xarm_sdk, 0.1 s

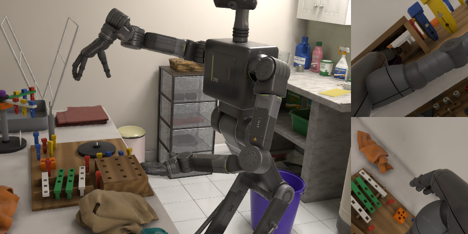R 583 -103 1214, 0 0 -100, 100 0 0, 96, tips 15 -12 123, 21 106 124, 4 106 125, -13 107 122, -28 104 102. L 440 -37 772, 60 -17 -78, -75 22 -62, 96, tips 123 -19 42, 27 -136 106, 3 -154 102, -16 -137 105, -38 -123 85. Base. Camera 1096 1316 1542, -50 -81 -30, -86 51 4
right.set_servo_cartesian([582.9, -102.7, 1213.8, -179.9, -0.2, 90.0])
right.set_gripper_position(850)
right.move_thumb(14.9, -12.0, 123.1)
right.move_index(21.1, 105.6, 124.2)
right.move_middle(3.9, 106.3, 125.3)
right.move_ring(-12.5, 106.7, 121.6)
right.move_little(-28.2, 104.4, 102.2)
left.set_servo_cartesian([440.1, -37.0, 772.5, -141.6, 0.0, -106.1])
left.set_gripper_position(850)
left.move_thumb(123.0, -19.3, 41.7)
left.move_index(26.9, -135.9, 105.6)
left.move_middle(3.2, -153.7, 101.5)
left.move_ring(-16.3, -137.4, 105.1)
left.move_little(-38.4, -123.2, 84.9)
base.move(0.0, 0.0, 0.0)

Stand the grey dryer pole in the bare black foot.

right.set_servo_cartesian([582.6, -102.4, 1213.9, -179.9, -0.1, 90.0])
left.set_servo_cartesian([427.6, -32.8, 766.2, -142.5, -0.2, -106.1])
left.set_gripper_position(846)
left.move_thumb(123.0, -19.5, 41.7)
left.move_index(26.9, -135.9, 104.6)
left.move_middle(3.8, -147.2, 108.3)
left.move_ring(-15.4, -133.4, 108.1)
left.move_little(-37.9, -123.0, 84.9)
base.move(-0.1, 0.1, 0.0)
